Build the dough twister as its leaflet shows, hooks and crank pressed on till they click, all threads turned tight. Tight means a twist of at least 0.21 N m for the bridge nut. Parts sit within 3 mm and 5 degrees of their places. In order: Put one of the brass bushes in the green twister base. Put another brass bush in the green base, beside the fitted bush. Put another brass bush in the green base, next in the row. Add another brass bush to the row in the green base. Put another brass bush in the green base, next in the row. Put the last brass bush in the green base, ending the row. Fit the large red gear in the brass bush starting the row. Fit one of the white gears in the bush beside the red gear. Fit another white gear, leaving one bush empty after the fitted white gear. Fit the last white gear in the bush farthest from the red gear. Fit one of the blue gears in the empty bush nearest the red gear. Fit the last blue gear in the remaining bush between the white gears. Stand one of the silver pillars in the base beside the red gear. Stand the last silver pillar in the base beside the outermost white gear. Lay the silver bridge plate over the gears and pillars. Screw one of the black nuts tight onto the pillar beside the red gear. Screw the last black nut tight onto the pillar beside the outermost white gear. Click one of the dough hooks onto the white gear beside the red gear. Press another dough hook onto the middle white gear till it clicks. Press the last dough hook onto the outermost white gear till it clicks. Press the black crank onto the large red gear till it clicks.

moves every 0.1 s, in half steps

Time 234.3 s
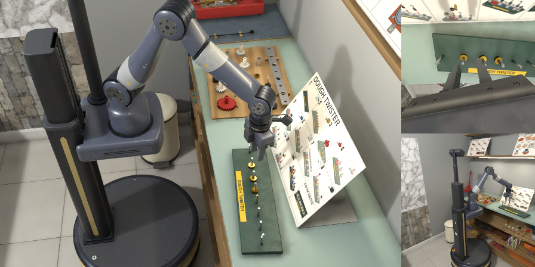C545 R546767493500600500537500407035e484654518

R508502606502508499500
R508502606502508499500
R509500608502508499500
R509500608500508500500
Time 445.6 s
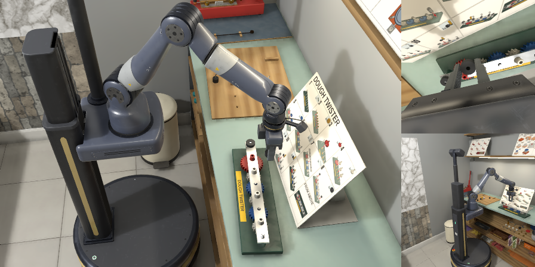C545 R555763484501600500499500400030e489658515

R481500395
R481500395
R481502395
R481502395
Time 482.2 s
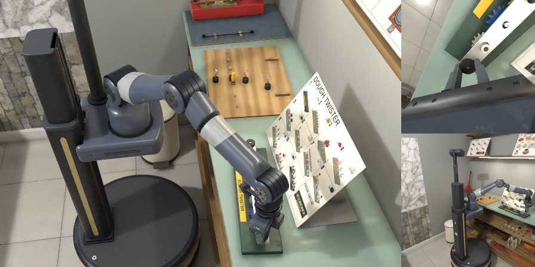C545 R544774418500600500553500585030e490687478

hold
hold
hold
R499490503499498498500
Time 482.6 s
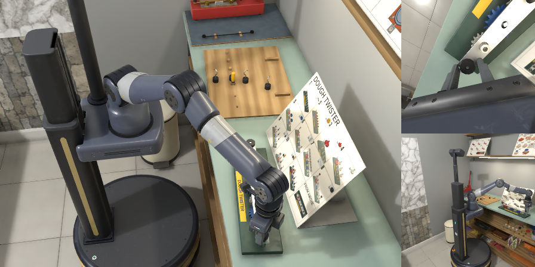C545 R544774419500600500554500584040e490687478

R497468506499496498500
R495454519500490500497
R493458541500476500500
R490472559500466500500
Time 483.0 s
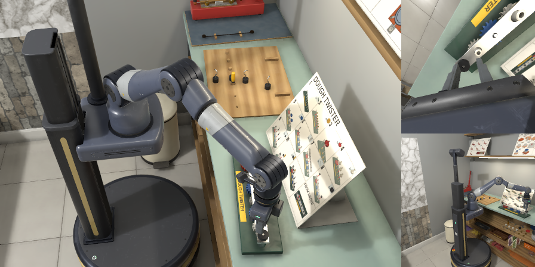C545 R543766424501600500543500590037e488680482

R489484564500462500500
R489494564500460500500
R489500564500462500500
R490500566500462500500
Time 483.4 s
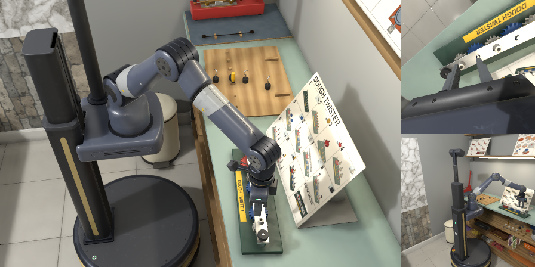C545 R541765438501600499515500599037e486669490

R489500564500462500500
R490500563501462502500
R490500563501462502500
R490500563500462500500
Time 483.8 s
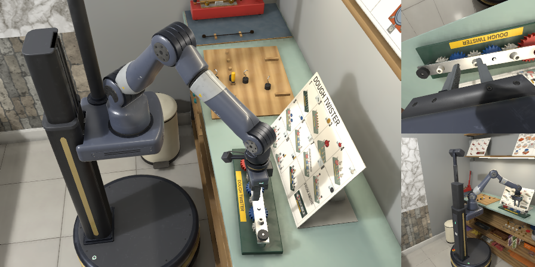C545 R539766452500600499486501599037e483663498

R488500563500462500500
R489500564500462500500
R489500564500460500500
R489500562500462500500
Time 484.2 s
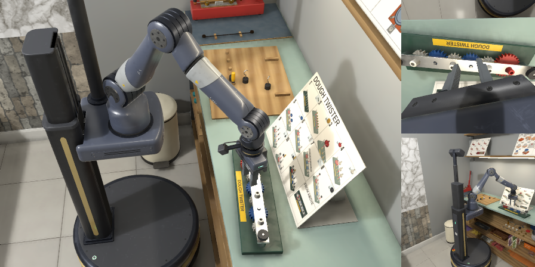C545 R537766466501600499457501590037e481657505

R489500562500462500500
R490500563502462499500
R490500563503462501500
R489500562501462502500
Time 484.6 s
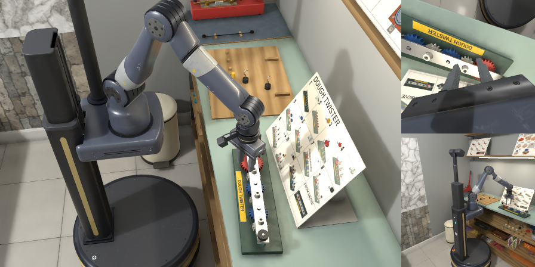C545 R535766479501600500433501574037e479653512

R488502563500462500500
R490500563500462500500
R490500563500462500500
R490500563500462500500
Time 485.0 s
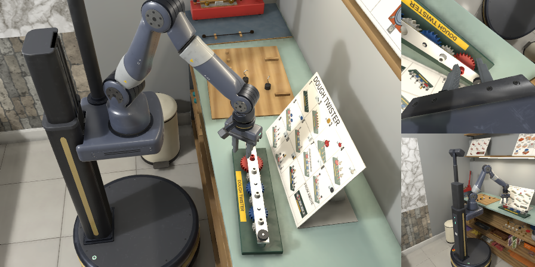C545 R533766493501600499415501552037e476650519

R488500563500462500500
R489500562502462499500
R489502562503462501500
R490502563501462502500
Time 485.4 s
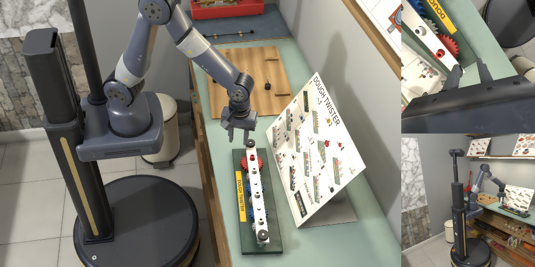C545 R531767507501600500403501525037e474647525

R490500563500462500500
R489500562500462500500
R489500562500462500500
R489500562502462499500
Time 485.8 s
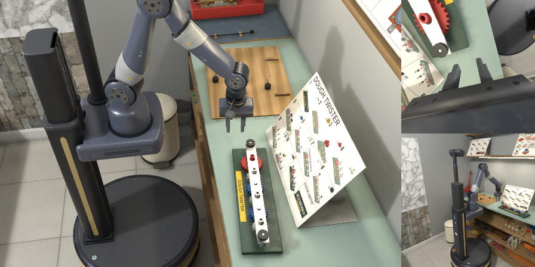C545 R529767519501600499400501500037e472646531

R489500562502462499500
R489502562500462500500
R489502562501462502500
R489500562501462502500
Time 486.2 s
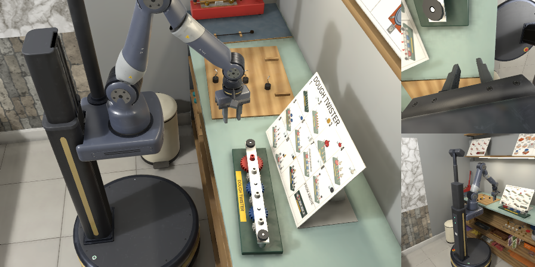C545 R527767533501600500404501471037e470645536

R490500563500462500500
R490500563502462499500
R489500562503462501500
R489500562500462500500
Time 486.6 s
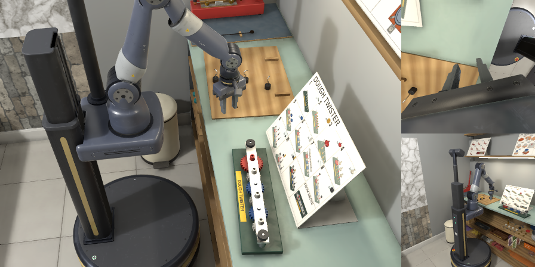C545 R525767548500600500419500442037e469644541

R489500562500462500500
R489500562501462502500
R491502561501462502500
R491502561502462499500
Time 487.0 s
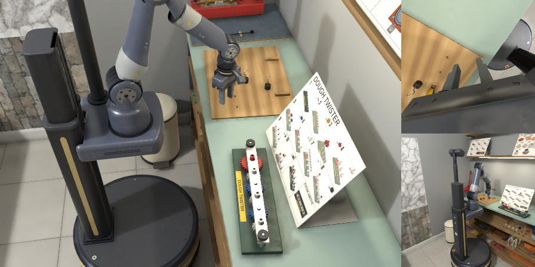C545 R523768562500600500439500421037e469645546

R489500562502462499500
R489500562500462500500
R489500562500464500500
R489500562501462502500
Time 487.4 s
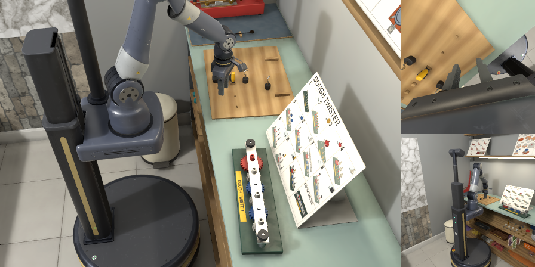C545 R521768576500600500464500407037e469645552

R490500559501462502500
R490500559502462499500
R489500562502462499500
R489500562501462502500
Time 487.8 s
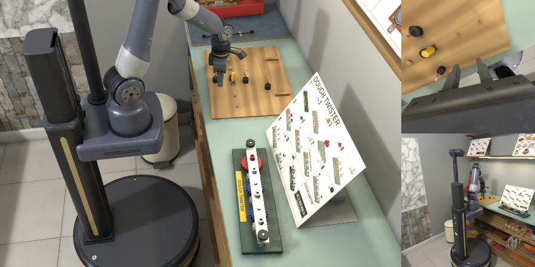C545 R518768589500600500492500400037e469646558

R491500561501462502500
R491500561502462499500
R489500562502462499500
R489500562500462500500
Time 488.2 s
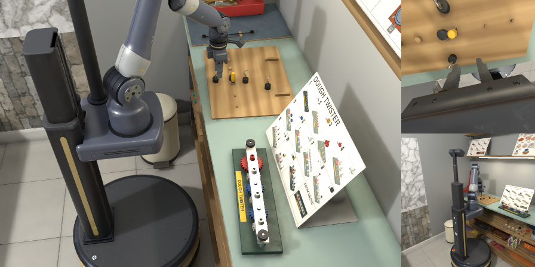C545 R516768603500600500521500402037e470649564

R490500559501462502500
R492500553501466502500
R493498541502476499500
R494500526502484499500
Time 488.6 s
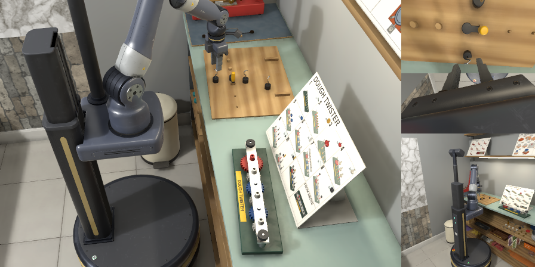C545 R515769614500600500542500409037e470651570

R496500509500492500500
hold
R499498498
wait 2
R501498497
R501498495
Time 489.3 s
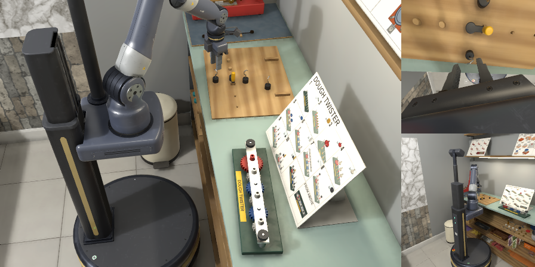C545 R515769615500600500544500410037e470651571

hold
hold
hold
R497512495
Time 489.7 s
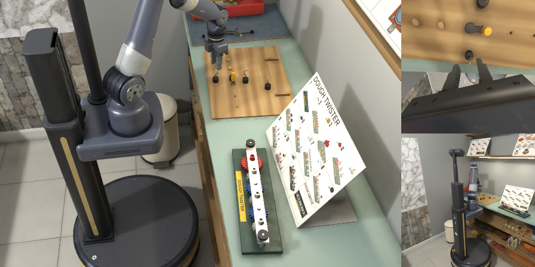C545 R515769614500600500544500410037e470651571

R495528491
R496542493
R498552497
R501554497
